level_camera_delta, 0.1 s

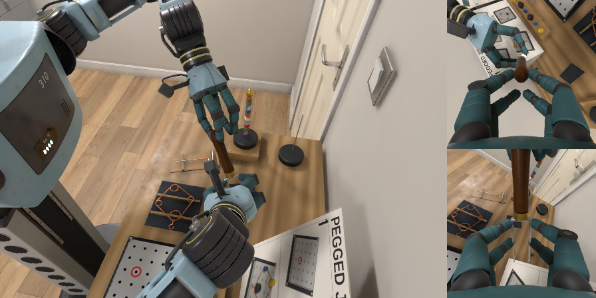R 27 475 303, 14 61 78, 92 -37 12, 24, tips 18 -21 130, 19 20 130, -19 20 130, -19 -20 130. L 3 399 389, 36 70 -61, -36 71 60, 18, tips 19 17 131, 19 -17 131, -19 -9 129, -19 10 129. Base. Camera 699, 0 76 65, 100 -1 0

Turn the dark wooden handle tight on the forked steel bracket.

R500500500500500500485t500526488i499459474m499459473r499541474 L499501500498497502502t500502500i500498500m500497500r500503500 B500500500
